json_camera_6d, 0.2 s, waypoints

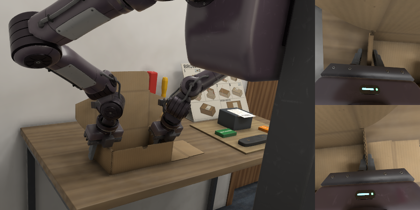R -4 153 1166, -35 70 62, 83 -7 55, 2. L -199 164 1038, -32 78 54, 83 -5 56, 33. Base. Camera 487, 10 -96 -27
{"right": {"position": [-0.004, 0.153, 1.166], "rotation": [-0.429, -0.711, 0.556, 0.831, -0.070, 0.552], "gripper": 0.002}, "left": {"position": [-0.199, 0.164, 1.038], "rotation": [-0.463, -0.625, 0.628, 0.825, -0.045, 0.563], "gripper": 0.033}, "base": [0.000, 0.000, 0.000]}

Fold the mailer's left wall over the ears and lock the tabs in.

{"right": {"position": [0.004, 0.156, 1.171], "rotation": [-0.419, -0.719, 0.555, 0.833, -0.062, 0.550], "gripper": 0.000}, "left": {"position": [-0.209, 0.169, 1.031], "rotation": [-0.447, -0.619, 0.646, 0.816, 0.013, 0.577], "gripper": 0.033}, "base": [0.000, 0.000, 0.000]}
